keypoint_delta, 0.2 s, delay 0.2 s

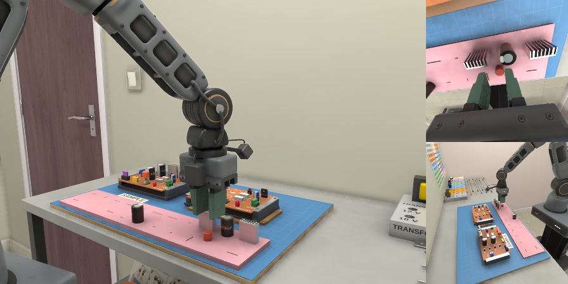R -11 227 595, 0 100 1, 80 0 -60, 28. Base. Camera 306, 0 17 99, 100 1 0

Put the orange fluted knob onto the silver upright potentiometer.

R498525492499501498499501498 B500500500
